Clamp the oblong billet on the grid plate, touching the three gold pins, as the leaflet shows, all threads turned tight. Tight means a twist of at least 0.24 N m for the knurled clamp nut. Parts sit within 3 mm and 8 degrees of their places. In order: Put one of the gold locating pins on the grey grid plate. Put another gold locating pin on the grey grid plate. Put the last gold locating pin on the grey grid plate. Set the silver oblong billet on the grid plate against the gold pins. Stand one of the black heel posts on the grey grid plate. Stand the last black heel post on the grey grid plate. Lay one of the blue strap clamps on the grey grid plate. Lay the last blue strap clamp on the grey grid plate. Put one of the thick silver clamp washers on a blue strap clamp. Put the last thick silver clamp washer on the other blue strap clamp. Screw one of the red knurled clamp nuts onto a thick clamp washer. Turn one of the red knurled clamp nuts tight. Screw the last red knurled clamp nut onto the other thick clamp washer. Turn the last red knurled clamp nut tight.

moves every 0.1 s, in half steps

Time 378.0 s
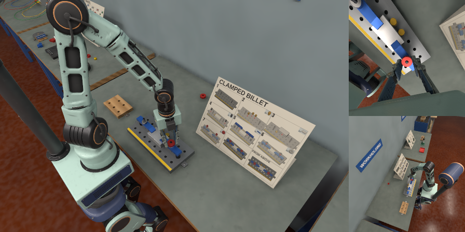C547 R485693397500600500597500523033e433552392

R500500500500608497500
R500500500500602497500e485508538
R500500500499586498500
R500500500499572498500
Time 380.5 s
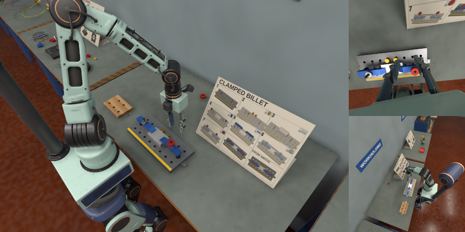C547 R492685412500600499579499438048e425558410

R541516596503430500500
R540516594503428500500
R540516594503428500500
R540516594502428499500
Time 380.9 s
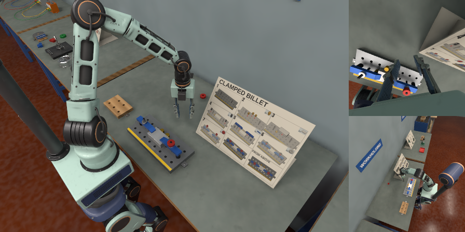C547 R502689435500600499600500494048e434564419

R543518595502428499500
R542516593503430500500
R543516595503428500500
R542516593502428499500
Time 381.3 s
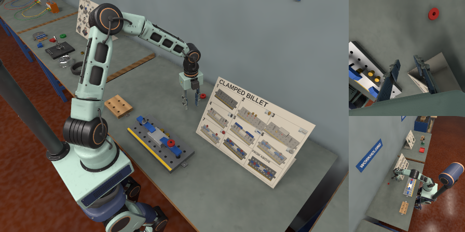C547 R511693456500600499589501546048e443573427

R542518593502428499500
R540518594503430500500
R542520593503430500500
R541522591503428500500
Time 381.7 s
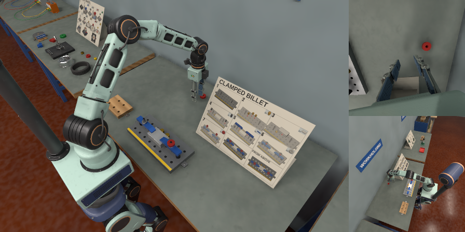C547 R519697476499600499552501585048e453585433

R540526590502430499500
R536530578502438499500
R528534563503446500500
R519536540504460499500
